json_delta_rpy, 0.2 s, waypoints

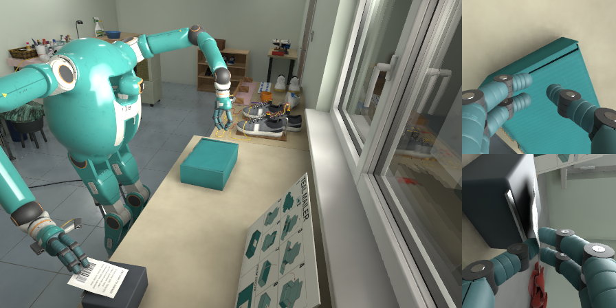R 399 -673 863, 93 -31 -21, 20 -7 98, 0, tips 0 -7 145, 12 6 146, -12 6 146. L 531 133 929, 9 -4 -99, 87 -48 10, 14, tips 0 16 145, 12 -15 146, -12 -15 146. Base. Camera 843 -1039 1476, -19 85 -49, 96 26 6

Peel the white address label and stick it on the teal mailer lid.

{"right": {"position": {"x": 2.3, "y": 19.1, "z": 26.0}, "rotation": {"roll": 0.0, "pitch": -0.1, "yaw": 0.1}, "thumb": {"thumb_x": 0.0, "thumb_y": 10.0, "thumb_z": -5.0}, "index": {"index_x": 0.0, "index_y": -9.0, "index_z": -4.0}, "middle": {"middle_x": 0.0, "middle_y": -9.7, "middle_z": -4.0}}, "left": {"position": {"x": 0.6, "y": 0.8, "z": 0.0}, "thumb": {"thumb_x": 0.0, "thumb_y": -0.6, "thumb_z": 0.1}, "index": {"index_x": 0.0, "index_y": -0.2, "index_z": 0.6}, "middle": {"middle_x": 0.0, "middle_y": -0.3, "middle_z": 0.6}}, "base": {"forward": 0.1, "left": 0.0, "turn_left": 0.0}}
